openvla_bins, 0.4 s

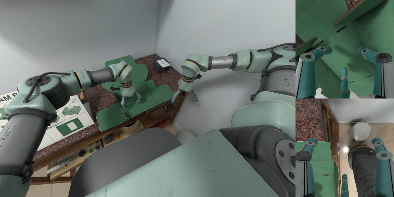R 230 -20 642, 12 56 82, -1 83 -56, 142, tips 0 -82 146, 72 41 147, -71 41 147. L -115 16 654, 0 62 78, -49 -68 54, 73, tips 0 45 147, 39 -22 146, -38 -23 147. Base. Head -24 51. Camera 1395, 0 -62 -79

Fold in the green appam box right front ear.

123 137 152 128 128 128 255 128 128 128 128 128 128 128 128 128 129 142 145 128 128 128 132 128 128 128 128 128 128 128 128 128 128 128 128 128 128
